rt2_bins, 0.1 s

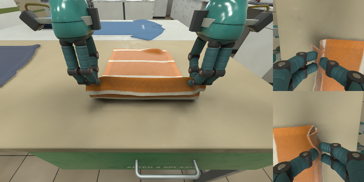R 403 -144 284, -6 0 -100, -100 -1 6, 0, tips 0 -8 145, 12 9 146, -12 10 147. L 403 106 286, -7 -1 -100, 100 1 -7, 1, tips 0 9 145, 12 -9 147, -12 -8 146. Base. Head 0 43. Camera 191 0 438, 73 0 -68, 0 -100 0

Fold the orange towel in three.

0 135 128 128 128 130 128 255 128 128 128 128 128 128 128 128 128 135 128 129 129 129 128 255 128 128 128 128 128 128 128 128 128 128 128 128 128 128
